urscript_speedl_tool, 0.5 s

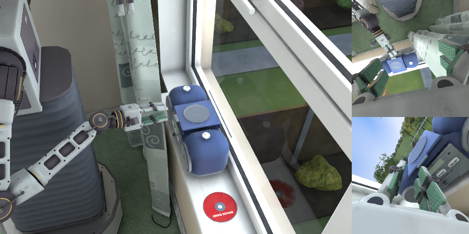R -62 925 958, 91 15 38, -4 96 -28, 30. L -176 572 1098, 0 100 0, -24 0 97, 112. Camera 1101, 0 70 71, 100 1 0

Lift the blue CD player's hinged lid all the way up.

speedl(in_tool([0.038, 0.030, 0.012, -0.13, 0.26, 0.51]), a=5) # right
rq_move(186) # right
speedl(in_tool([0.000, 0.002, 0.000, 0.00, 0.00, 0.00]), a=5) # left
rq_move(0) # left
